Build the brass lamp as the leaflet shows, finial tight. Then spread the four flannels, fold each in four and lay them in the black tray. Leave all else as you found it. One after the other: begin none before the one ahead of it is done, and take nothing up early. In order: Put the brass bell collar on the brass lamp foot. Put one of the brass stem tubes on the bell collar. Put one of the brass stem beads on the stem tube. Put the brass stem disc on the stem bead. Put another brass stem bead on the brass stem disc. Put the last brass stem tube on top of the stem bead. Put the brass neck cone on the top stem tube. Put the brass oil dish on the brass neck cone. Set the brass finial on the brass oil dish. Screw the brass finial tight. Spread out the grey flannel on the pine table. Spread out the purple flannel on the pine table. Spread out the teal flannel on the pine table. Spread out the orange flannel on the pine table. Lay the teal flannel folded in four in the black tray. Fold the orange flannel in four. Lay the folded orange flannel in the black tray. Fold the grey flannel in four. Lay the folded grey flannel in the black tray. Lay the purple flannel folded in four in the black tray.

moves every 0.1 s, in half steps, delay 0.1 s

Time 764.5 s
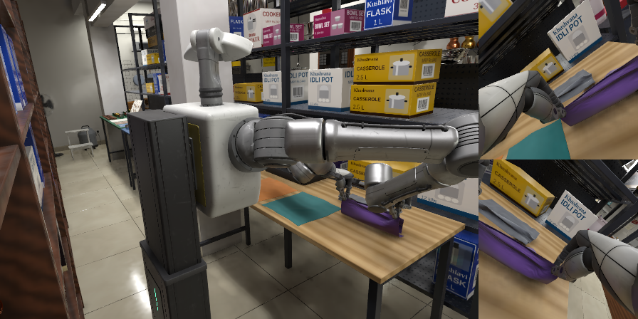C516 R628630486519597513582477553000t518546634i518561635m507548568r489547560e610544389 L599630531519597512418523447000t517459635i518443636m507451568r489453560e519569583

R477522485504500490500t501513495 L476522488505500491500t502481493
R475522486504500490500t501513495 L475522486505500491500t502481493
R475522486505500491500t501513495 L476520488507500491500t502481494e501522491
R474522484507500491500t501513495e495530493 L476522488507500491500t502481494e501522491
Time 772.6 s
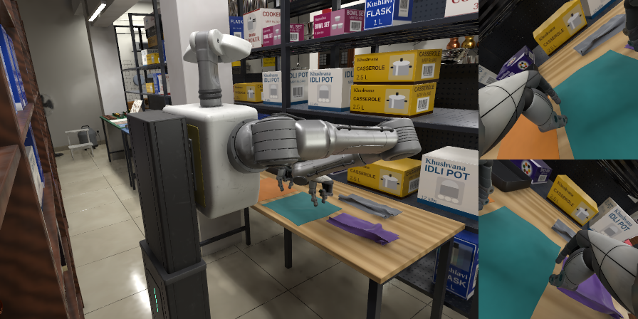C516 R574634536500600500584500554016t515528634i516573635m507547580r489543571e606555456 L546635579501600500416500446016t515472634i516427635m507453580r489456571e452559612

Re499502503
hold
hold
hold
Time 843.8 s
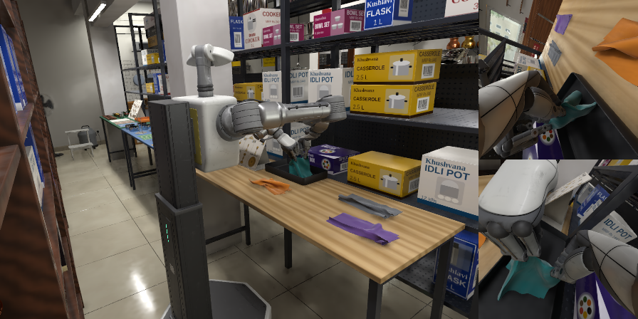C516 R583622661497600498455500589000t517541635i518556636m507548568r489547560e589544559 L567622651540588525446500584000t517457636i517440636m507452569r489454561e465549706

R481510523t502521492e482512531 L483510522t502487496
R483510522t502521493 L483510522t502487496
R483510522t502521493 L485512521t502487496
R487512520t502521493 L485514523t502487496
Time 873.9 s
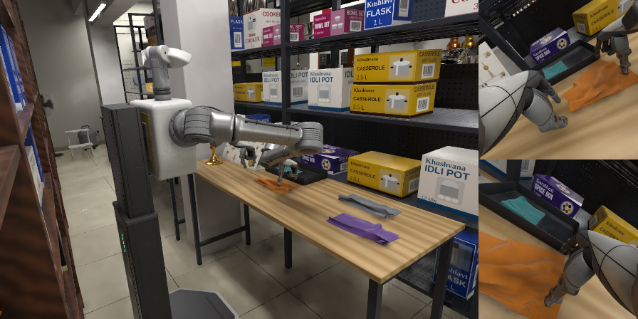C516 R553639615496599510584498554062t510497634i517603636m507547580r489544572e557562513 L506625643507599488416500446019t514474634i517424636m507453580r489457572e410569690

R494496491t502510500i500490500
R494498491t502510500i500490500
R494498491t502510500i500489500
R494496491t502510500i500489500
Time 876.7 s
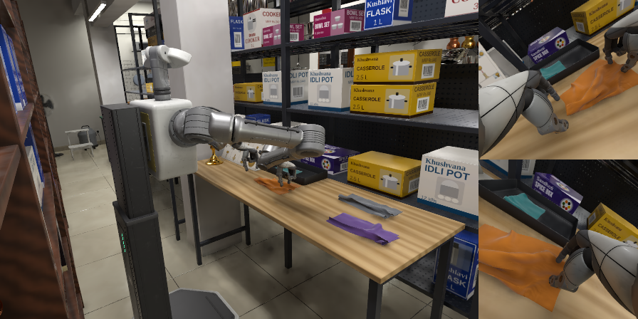C516 R550641609496599510584498554018t515526634i516575636m507547580r489544572e558564509 L510630642507599490416500446030t513481634i517417636m507453580r489457572e414573688

R499508498e500500504 L517516493
R499508498 L513516495504500499500
R500510496 L511518496
R500510496 L509520494
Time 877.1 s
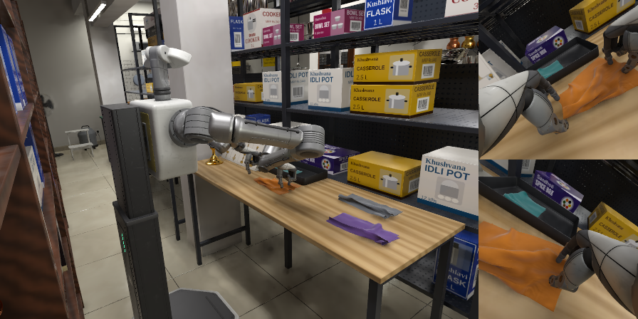C516 R551643609496599510584498554018t515526634i516575636m507547580r489544572e557565509 L514634641507599492416501446031t513482634i517417636m507453580r489457572e417577686

R499510498 L507520495
R497508499 L505522496e510508494
R499508498 L503522497
R499510498 L501522497
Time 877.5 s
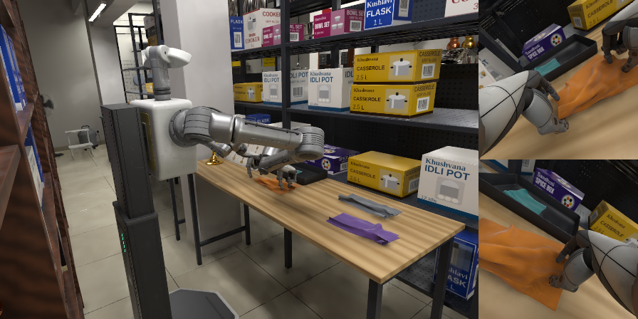C516 R551645609496599510584498554018t515526634i516575636m507547580r489544572e557567509 L515639641507599492416502446031t513482634i517417636m507453580r489457572e419579685

R499508498 L499522496
R499506498 L499518498
R499508498 L501512497
L501506497
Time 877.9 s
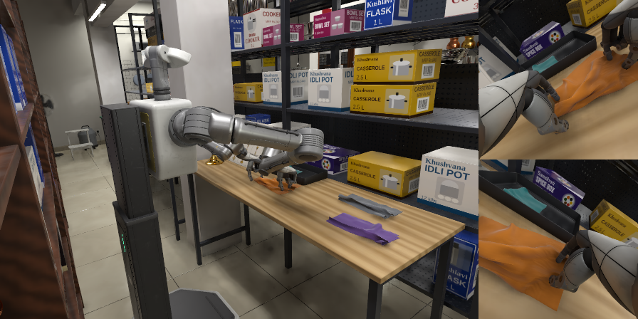C516 R551646609496599510584498555018t515527634i516575636m507547580r489544572e557567509 L515643641507599492416502446031t513482634i517417636m507453580r489457572e419582684

hold
Rt500499501
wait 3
L500498500
Rt500499500
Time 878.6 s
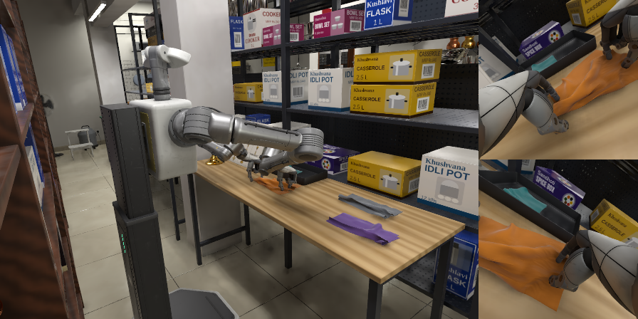C516 R551646609495599510584499555018t515526634i516575636m507547580r489544572e557567509 L515643641507599492416502446031t513482634i517417636m507453580r489457572e419582683

L498498501
hold
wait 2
R494506496t501503500i500496500 L497502497t501496500i500504500
R491506493t501504500i500494500 L494504496t501494500i500505500
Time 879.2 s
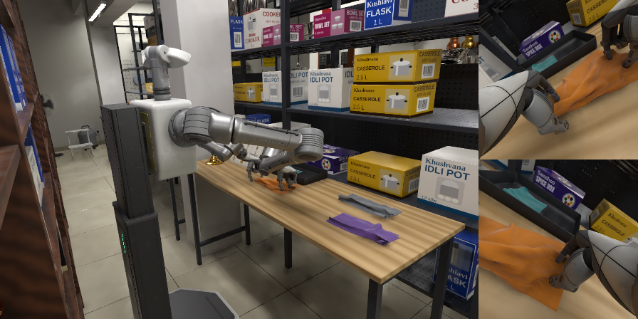C516 R550646609495599510584499554017t515527634i516575636m507547580r489544572e557567509 L515644641507599492416502446030t513481634i517417636m507453580r489457572e418582683

R491506493 L493502494i500506500
R491506495t500503501i500494500 Lt501495500i500506500
R491506495i500494500 L497498497t501496500i500506500
R491506495t500502501i500494500 L497500497t501496500i500506500
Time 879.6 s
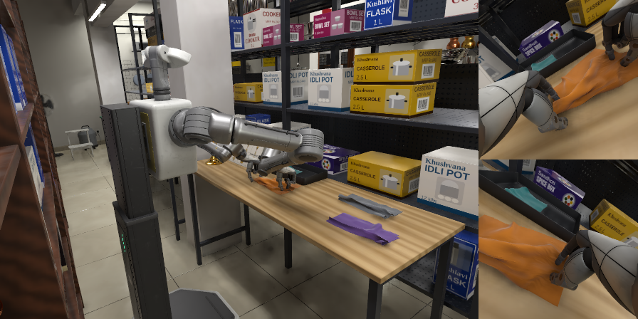C516 R549646608496599510584498555007t516534634i516567636m507547580r489544572e557568508 L514644640507599492416502446020t514475634i517425636m507453580r489457572e418583683

R491506495t501503501i501494500 Lt501495500i500506500
R491506495t501503501i501493500 Lt501495500i500506500
R493506494t501503500i501493499 L500498500t501495500i500506500
R494506496t501504500i501493499 L503498501t501495500i500507500
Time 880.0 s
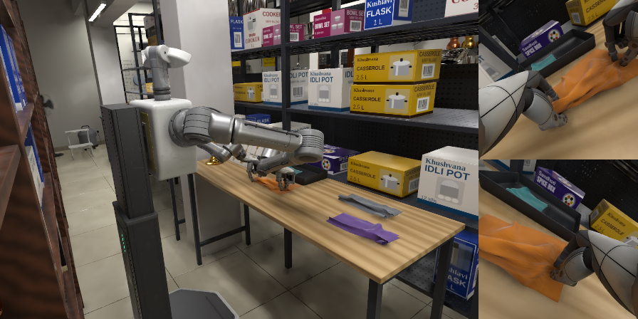C516 R548646607496599510584498555000t517539634i517560636m507547580r489544572e557568508 L514644640507599492416502446010t515469634i517432636m507453580r489457572e418583683

Rt501504500i501494499 Lt501495500i500507500
Lt501495500i501507500
Rt500499500i501493498 Lt501495500i501507500
Rt500504499 Lt501495500i501507499
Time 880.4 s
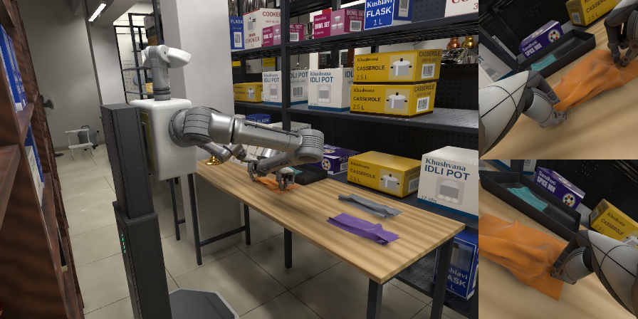C516 R548646607496599510584498555000t517540635i518559636m507547580r489544572e557568508 L514644640507599492416502446000t516463634i518440636m507453580r489457572e418583683

Rt501512496i502486495m500500497r500500497 Lt501495500i501507498
Rt502519493i504480492 Lt501495500i501506498
Rt502520493i504479491m500500496r500500497 Lt501494500
Rt502519493m500500497r500500497 Lt501493499
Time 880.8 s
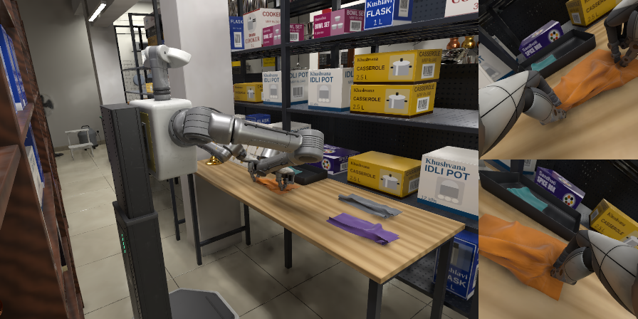C516 R548646607496599510584498555000t517541634i518557636m507547577r489544569e557568508 L514644640507599492416502446000t517460635i518443636m507453580r489457572e418583683

Rt502519493m500500497r500500497 Lt501496499i500501500
Rt502519493m500500497r500500497 Lt501489496i501510497m500500499r500500499
Rt502519493m500500497r500500497 Lt502482494i502517494m500500496r500500497
Rt502519493m500500497r500501497 Lt503478492i504521491
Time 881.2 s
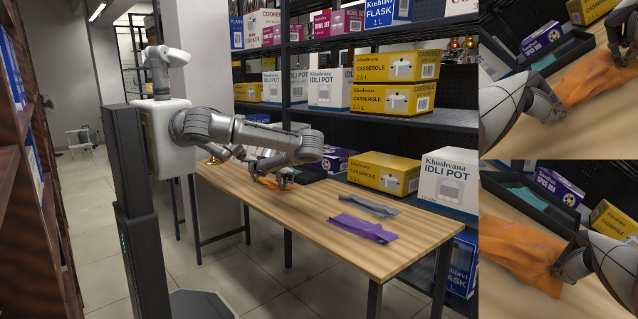C516 R547646607496599510584498555000t517541634i518557636m507547573r489544565e557568508 L514644640507599492416502446000t517460635i518444636m507453579r489457570e418583683

Rt502519493m500500497r500501497 Lt503477492m500500497r500500497
Rt502519493m500500497r500501497 Lt503477491m500500497r500500497
Rt502519493m500500497 Lt503478492m500500497r500500497
R499502498t502519493m500501498r500501498 L499494498t502478492m500500497r500500497
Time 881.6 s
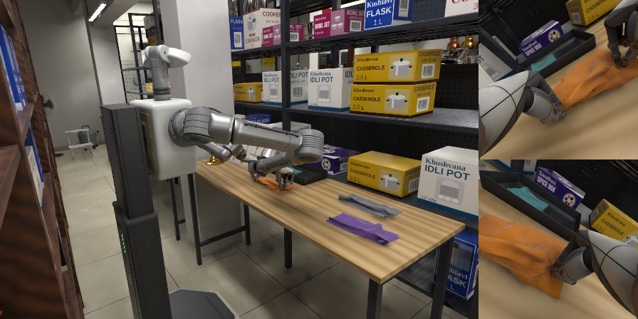C516 R547646607496599510584498555000t517541634i518557636m507547570r489545561e557568508 L514644640507599492416502446000t517458635i518443636m507453574r489457566e418583683

R499496496t502519493m500501498 L500490500501500502500t502479492m500500497r500499497
R499486496t502519493m500501499r500501499 L503482501t502479492m500500497r500499497
R499476496499500503500t502519493m500501499e505478502 L503476501t502478492m500500497r500499497
R496472495t502519493e506474504 L503472503t502478492m500500497
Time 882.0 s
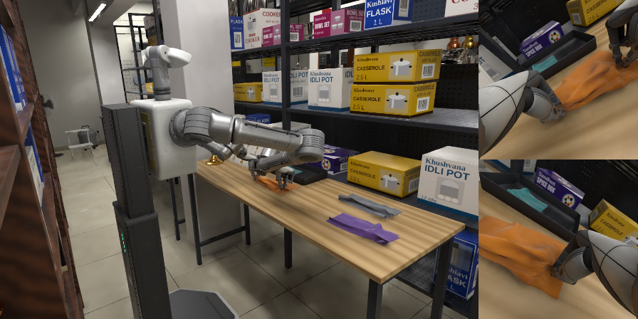C516 R547644607495599509584499555000t517541634i518557636m507548568r489546560e557566508 L515641641506599492416501446000t517458635i518443636m507453571r489456563e419581684

R496470495t502519493e505476502 L503472503498500501500t502478492m500499497r500499498
R497470497t502519493 L506472504t502479492
R499470496t502519493 L506474504t502479492m500499499r500498499
R499470496t502519493 L506474504t502479492
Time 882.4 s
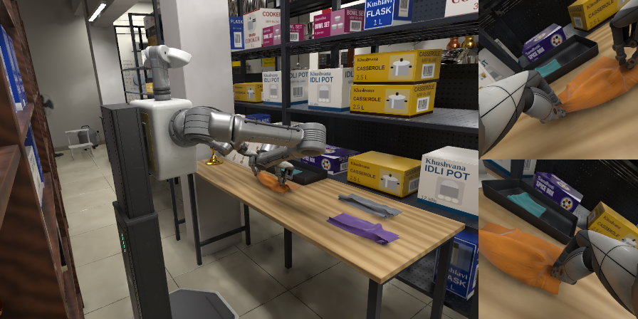C516 R547638606495599509584499555000t517541634i518557636m507549568r489546560e558561507 L516635642506599491416500446000t517458635i518443636m507452568r489454561e419577685

R497470497t502519493 L507474506t502479492
R497470497498500501500t502519493 L509472507t502479492e512478504
R499470496t502519493 L509474505t502479492e512478504
R499470496t502519493 L507474506t502479492e510482503
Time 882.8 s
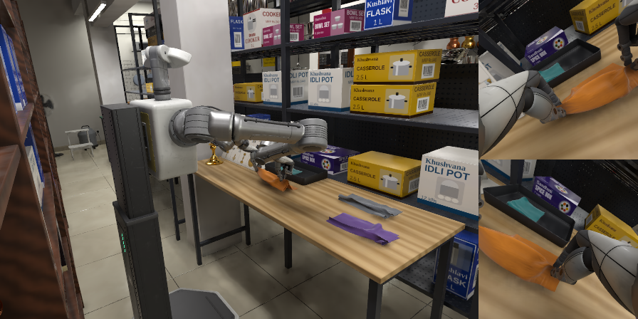C516 R547631606494599509584500555000t517541634i518557636m507549568r489546560e559557507 L518630644506599491416500446000t517458635i518443636m507452568r489453560e421573686

R500472496t502519493 L507474506t502479492e510482503
R501472497t502519493 L509474505t502479492
R500470500t502519493 L509474505t502479492
R502472499t502519493 L507474506t502479492
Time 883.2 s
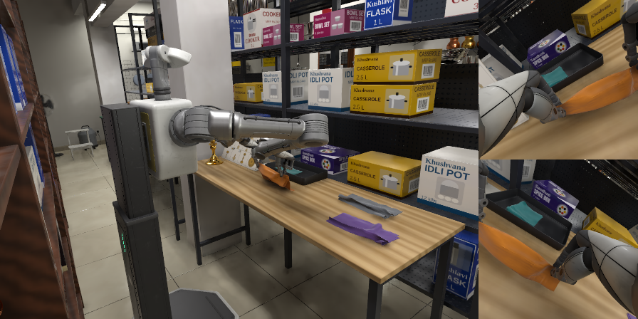C516 R547625605494599508584500555000t517541634i518557636m507549568r489546560e560553506 L520624645506599491416500446000t517458635i518443636m507452568r489453560e422569687

R504472500t502519493 L506474504t502479492
R505472502t502519493 L508472503t502479492
R505472502t502519493e501478504 L509472505t502479492
R505472502t502519493e501476504 L507474506t502479492
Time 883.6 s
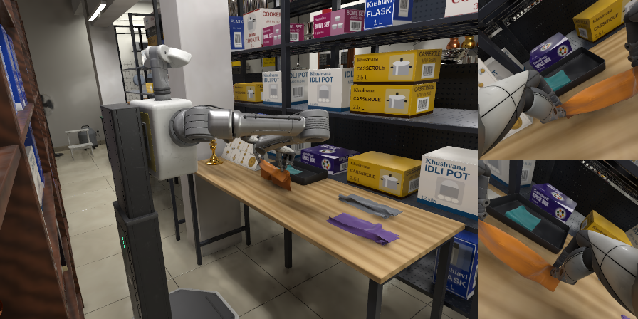C516 R548620606494599508584500555000t517541634i518557636m507549568r489546560e560549506 L522619646506599491416500446000t517458635i518443636m507452568r489453560e423566688

R508472503t502519493e501480502 L509474505t502479492
R508472503t502519493e501484502 L509474505t502479492
R508472503t502519493e501484502 L508474503t502479492
R505476502t502519493e500486500 L506476504t502479492
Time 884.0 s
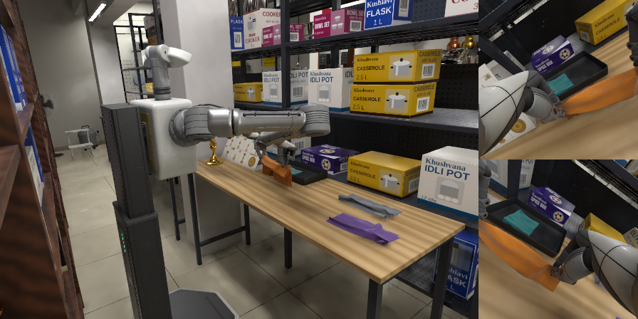C516 R550614607494599508584500555000t517541634i518557636m507549568r489546560e560544506 L524614648506599491416500446000t517458635i518443636m507452568r489453560e425562688

R504480500t502519493e501488504 L505480502t502479492
R502488499t502519493e501494504 L503490501t502479492
Rt502519493e501498504 L500494500t502479492
Rt502519493 Lt502479492
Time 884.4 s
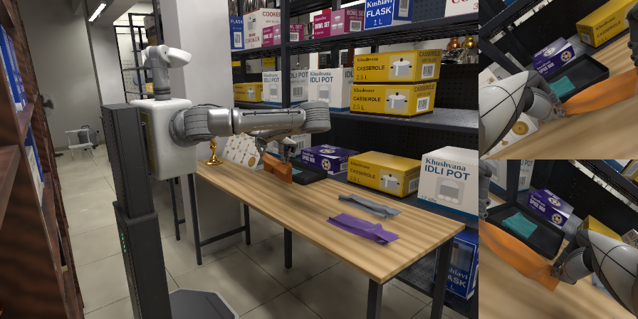C516 R551611608494599508584500555000t517541634i518557636m507549568r489546560e560542506 L525611649506599491416500446000t517458635i518443636m507452568r489453560e425560689

Rt502519493 Lt502479492
Rt502519493 Lt502479492
Rt502519493 Lt502479492
Rt502519493 Lt502479492
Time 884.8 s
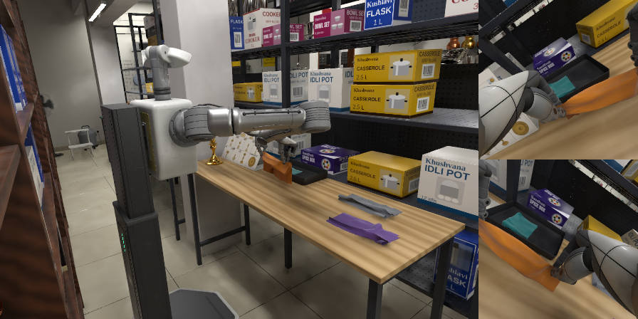C516 R551611608494599508584500555000t517541634i518557636m507549568r489546560e560542506 L525611649506599491416500446000t517458635i518443636m507452568r489453560e425560689

Rt502519493 L497500497t502479492
Rt502519493 Lt502479492
Rt502519493 Lt502479492
Rt502519493 Lt502479492
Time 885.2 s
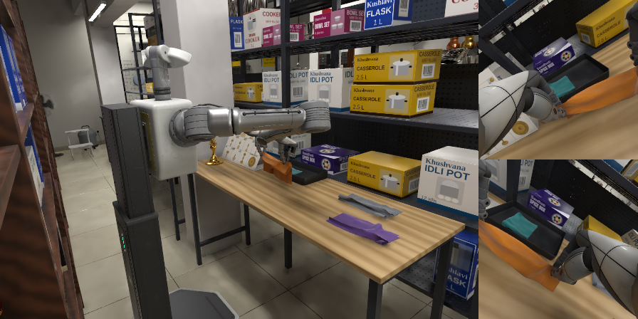C516 R551611608494599508584500555000t517541634i518557636m507549568r489546560e560542506 L525611648506599491416500446000t517458635i518443636m507452568r489453560e425560689

Rt502519493 Lt502479492
Rt502519493 Lt502479492
Rt502519493 Lt502479492
Rt502519493 Lt502479492
Rt502519493 Lt502479492
Rt502519493 Lt502479492
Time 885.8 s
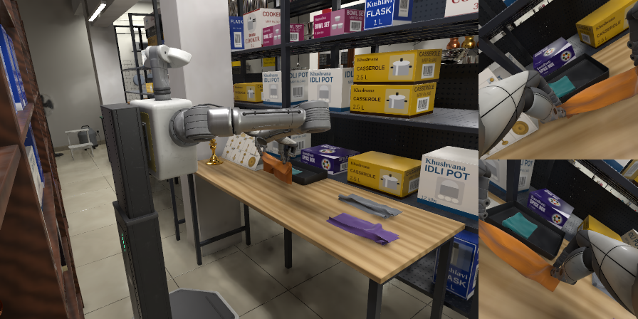C516 R551611608494599508584500555000t517541634i518557636m507549568r489546560e560542506 L525611648506599491416500446000t517458635i518443636m507452568r489453560e425560689

Rt502519493 Lt502479492
Rt502519493 Lt502479492
Rt502519493 Lt502479492
Rt502519493 Lt502479492
Rt502519493 Lt502479492
Rt502519493 Lt502479492
Rt502519493 Lt502479492
Rt502519493 Lt502479492
Rt502519493 Lt502479492
Rt502519493 Lt502479492
Rt502519493 Lt502479492
Rt502519493 Lt502479492
Rt502519493 Lt502479492
Rt502519493 Lt502479492
Rt502519493 Lt502479492
Rt502519493 Lt502479492
Rt502519493 Lt502479492
Rt502519493 Lt502479492
Rt502519493 Lt502479492
Rt502519493 Lt502479492
Rt502519493 Lt502479492
Rt502519493 Lt502479492
Rt502519493 Lt502479492
Rt502519493 Lt502479492
Rt502519493 Lt502479492
Rt502519493 Lt502479492
Rt502519493 Lt502479492
Rt502519493 Lt502479492
Rt502519493 Lt502479492
Rt502519493 Lt502479492
Rt502519493 Lt502479492
Rt502519493 Lt502479492
Rt502519493 Lt502479492
Rt502519493 Lt502479492
Rt502519493 Lt502479492
Rt502519493 Lt502479492
Rt502519493 Lt502479492
Rt502519493 Lt502479492
Rt502519493 Lt502479492
Rt502519493 Lt502479492
Rt502519493 Lt502479492
Rt502519493 Lt502479492
Rt502519493 Lt502479492
Rt502519493 Lt502479492
Rt502519493 Lt502479492
Rt502519493 Lt502479492
Rt502519493 Lt502479492
Rt502519493 Lt502479492
Rt502519493 Lt502479492
Rt502519493 Lt502479492
Rt502519493 Lt502479492
Rt502519493 Lt502479492
Rt502519493 Lt502479492
Rt502519493 Lt502479492
Rt502519493 Lt502479492
Rt502519493 Lt502479492
Rt502519493 Lt502479492
Rt502519493 Lt502479492
Rt502519493 Lt502479492
Rt502519493 Lt502479492
Rt502519493 Lt502479492
Rt502519493 Lt502479492
Rt502519493 Lt502479492
Rt502519493 Lt502479492
Rt502519493 Lt502479492
Rt502519493 Lt502479492
Rt502519493 Lt502479492
Rt502519493 Lt502479492
Rt502519493 Lt502479492
Rt502519493 Lt502479492
Rt502519493 Lt502479492
Rt502519493 Lt502479492
Rt502519493 Lt502479492
Rt502519493 Lt502479492
Rt502519493 Lt502479492
Rt502519493 Lt502479492
Rt502519493 Lt502479492
Rt502519493 Lt502479492
Rt502519493 Lt502479492
Rt502519493 Lt502479492
Rt502519493 Lt502479492
Rt502519493 Lt502479492
Rt502519493 Lt502479492
Rt502519493 Lt502479492
Rt502519493 Lt502479492
Rt502519493 Lt502479492
Rt502519493 Lt502479492
Rt502519493 Lt502479492
Rt502519493 Lt502479492
Rt502519493 Lt502479492
Rt502519493 Lt502479492
Rt502519493 Lt502479492
Rt502519493 Lt502479492
Rt502519493 Lt502479492
Rt502519493 Lt502479492
Rt502519493 Lt502479492
Rt502519493 Lt502479492
Rt502519493 Lt502479492
Rt502519493 Lt502479492
Rt502519493 Lt502479492
Rt502519493 Lt502479492
Rt502519493 Lt502479492
Rt502519493 Lt502479492
Rt502519493 Lt502479492
Rt502519493 Lt502479492
Rt502519493 Lt502479492
Rt502519493 Lt502479492
Rt502519493 Lt502479492
Rt502519493 Lt502479492
Rt502519493 Lt502479492
Rt502519493 Lt502479492
R499502498t502519493 L499500498t502479492
R500508500t502519493 L502506499t502479492
R503514501t502519493 L503514501t502479492
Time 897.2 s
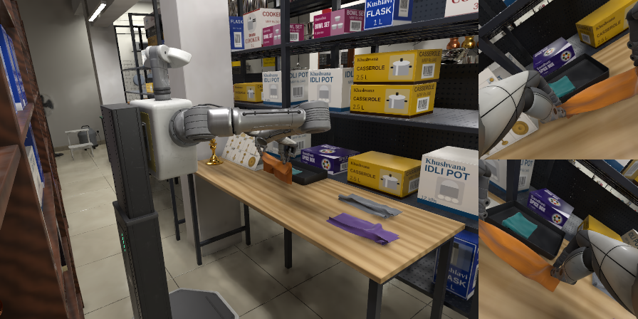C516 R551612608494599508584500555000t517541634i518557636m507549568r489546560e560543506 L525612649506599491416500446000t517458635i518443636m507452568r489453560e425561688

R505522502t502519493 L503520503t502479492
R505526502t502519493 L504524500t502479492
R500526500502500499500t502519493 L502524499t502479492
R494524496t502519493 L497522499t502479492
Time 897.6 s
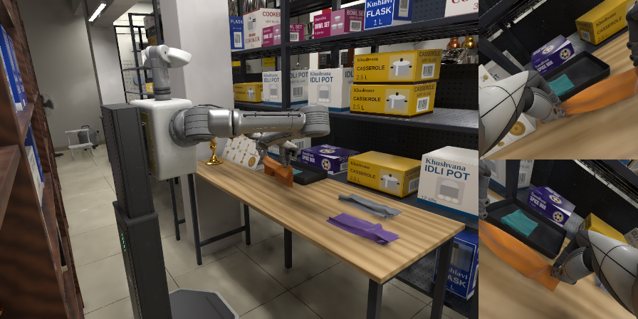C516 R552618608494599509584500555000t517541634i518557636m507549568r489546560e560547506 L526617649506599491416500446000t517458635i518443636m507452568r489453560e425564688

R490522491t502519493 L491520495t502479492
R485522489t502519493e499514498 L488518492t502479492
R480520488t502519493 L485516489t502479492
R480520487t502519493 L482518488t502479492
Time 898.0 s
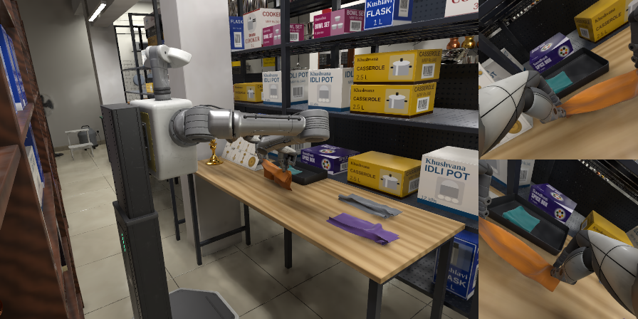C516 R549623607494599509584500555000t517541634i518557636m507549568r489546560e560551506 L524622648506599491416500446000t517458635i518443636m507452568r489453560e424568687

R479520485t502519493 L481520486t502479492
R480520487t502519493 L481518486t502479492e497506499
R482522488t502519493 L480516487t502479492e496506500
R482522488t502519493 L480516487t502479492
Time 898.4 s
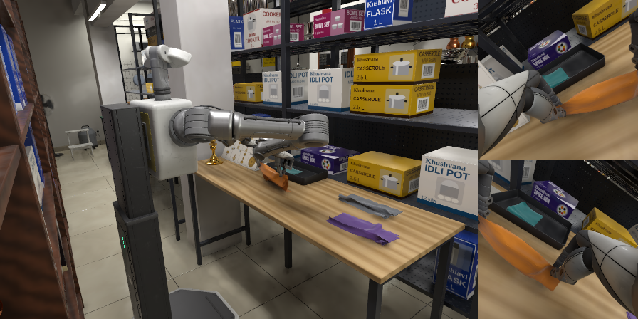C516 R545628604494599509584500554000t517541634i518557636m507549568r489546560e560555505 L520626645506599491416500446000t517458635i518443636m507452568r489453560e422570687

R480520487t502519493 L480518487t502479492
R480522487t502519493 L481516486t502479492
R480524488t502519493 L481516486t502479492
R484522491t502519493e497514503 L481518486501500502500t502479492
